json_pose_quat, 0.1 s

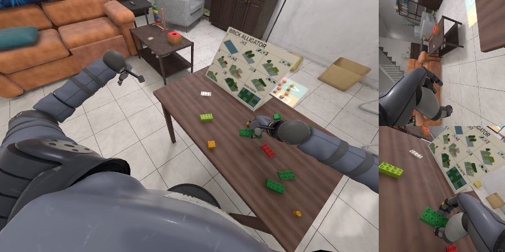R 492 -134 62, -1 9 -100, 98 21 1, 26, tips 15 25 124, 23 65 125, 5 65 125, -10 42 57, -21 40 52. L 513 560 142, -10 56 -82, -98 -18 0, 34, tips 15 -13 124, 15 -80 125, 6 -44 74, -10 -40 66, -21 -39 59. Base. Camera 115 26 573, 50 20 -84, 37 -93 0
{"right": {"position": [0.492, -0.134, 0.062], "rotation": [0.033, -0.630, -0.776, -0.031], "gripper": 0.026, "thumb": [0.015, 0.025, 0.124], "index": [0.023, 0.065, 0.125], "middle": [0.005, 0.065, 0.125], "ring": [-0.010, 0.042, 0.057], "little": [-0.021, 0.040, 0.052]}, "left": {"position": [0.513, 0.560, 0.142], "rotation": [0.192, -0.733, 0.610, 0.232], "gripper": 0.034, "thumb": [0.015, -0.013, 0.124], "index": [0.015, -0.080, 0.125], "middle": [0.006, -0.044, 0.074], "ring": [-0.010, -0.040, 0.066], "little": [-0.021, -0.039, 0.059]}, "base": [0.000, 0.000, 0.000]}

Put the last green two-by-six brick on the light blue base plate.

{"right": {"position": [0.500, -0.160, 0.072], "rotation": [0.031, -0.687, -0.725, -0.033], "gripper": 0.011, "thumb": [0.018, 0.056, 0.113], "index": [0.022, 0.049, 0.120], "middle": [0.005, 0.051, 0.119]}, "left": {"position": [0.513, 0.561, 0.142], "middle": [0.007, -0.044, 0.074], "little": [-0.022, -0.039, 0.060]}}
